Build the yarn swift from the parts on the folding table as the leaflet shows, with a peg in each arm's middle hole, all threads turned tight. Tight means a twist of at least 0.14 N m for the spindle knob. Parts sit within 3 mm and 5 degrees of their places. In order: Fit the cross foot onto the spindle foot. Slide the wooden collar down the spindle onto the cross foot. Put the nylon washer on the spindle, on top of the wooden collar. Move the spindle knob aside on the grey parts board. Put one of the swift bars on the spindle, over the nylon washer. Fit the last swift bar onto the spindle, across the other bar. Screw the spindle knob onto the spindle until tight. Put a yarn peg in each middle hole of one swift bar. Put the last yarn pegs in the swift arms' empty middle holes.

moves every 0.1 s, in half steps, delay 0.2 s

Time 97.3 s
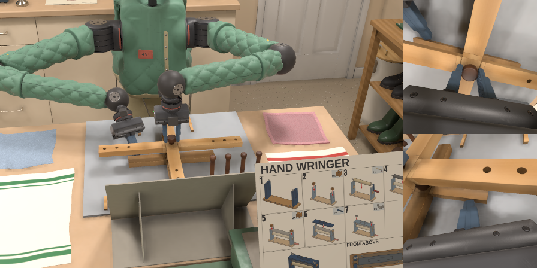C534 R451757597538564433413500451000e309713664 L481738594500600500600500496030e579696674

L500498502500588500500
L500498502500546500500
hold
hold
hold
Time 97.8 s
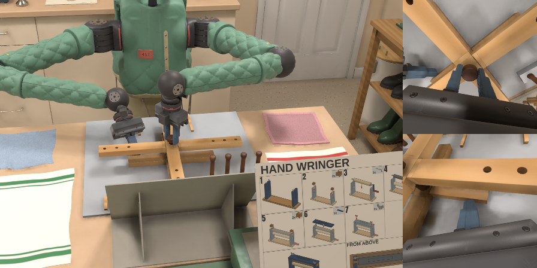C534 R451757597538564433413500451000e309713664 L481738594500600500573500431030e579697673

L502498504500500500510
hold
hold
hold
L502496502500476500500
L502496502500432500500
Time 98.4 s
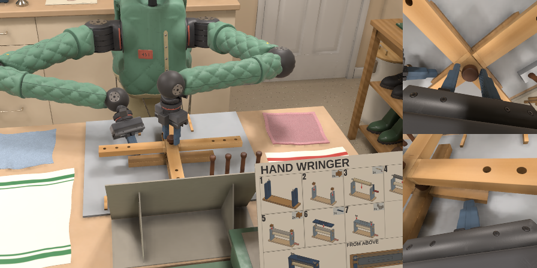C534 R451757597538564433413500451000e309713664 L481738594500600501573500431040e579697673

L502496502500398500500
L502496502500386500500
L502496502500386500500e492490497
L502496502498386500500
L502496502498386500500
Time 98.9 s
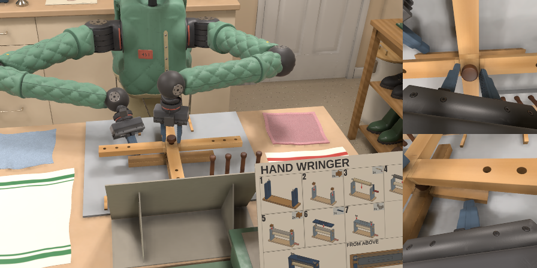C534 R451757597538564433413500451000e309713664 L481738594500600501600500509040e579695674

L502498504500386500500
L502498502500386500500e490490497
L500496502500388500500
L500496502500384500500
L502498502500386500500
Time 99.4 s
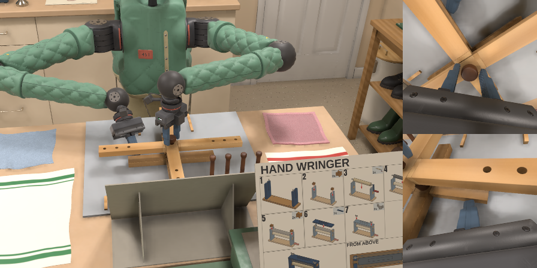C534 R451757597538564433413500451000e309713664 L481738594500600501533499594040e579690675

L502496502498386500500e490486497
L502496502498384500500
L502496504500386500500
L502498504500386502500e490488497
L502496502498386500500
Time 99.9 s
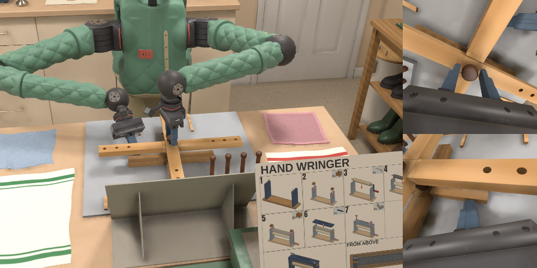C534 R451757597538564433413500451000e309713664 L481738594500600500444500583040e578685676

L502496502500386500500
L502498502500386500500
L502496502500386500500e486482499
L502496502500388500500
L502496502500386500500
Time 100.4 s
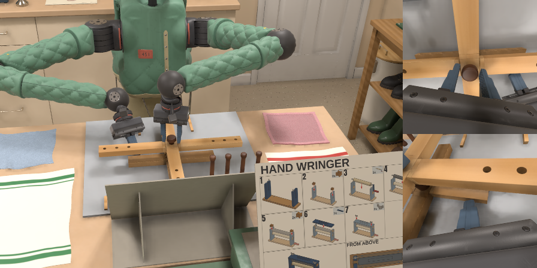C534 R451757597538564433413500451000e309713664 L481738594500600500400500492040e577679677

L502496502500384500500
L502498504500384500500
L502496502498388500500e480476499
L502496502500388500500
L500496504500412500500
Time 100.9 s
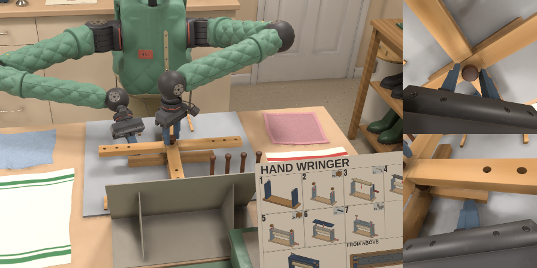C534 R451757597538564433413500451000e309713664 L481738594500600500456500410040e575672679

L500498504500454500500
L502498502
hold
L502496502500500500460
hold
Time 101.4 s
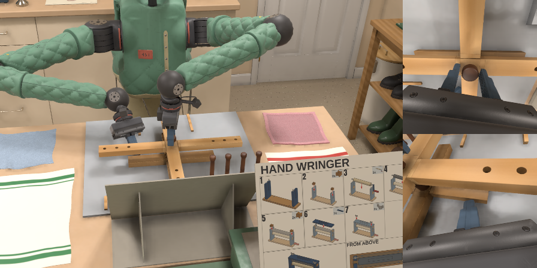C534 R451757597538564433413500451000e309713664 L481738594500600500495500400040e574668680

hold
hold
hold
hold
L502496502500524500500
L502496502500568500500
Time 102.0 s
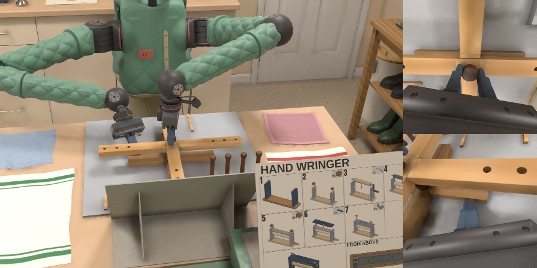C534 R451757597538564433413500451000e309713664 L481738594500600500495500400030e574668680

L502498502500600500500
L502498502500612500500e501538484
L502496504500614500500
L502498504500614502500
L502498502500612502500
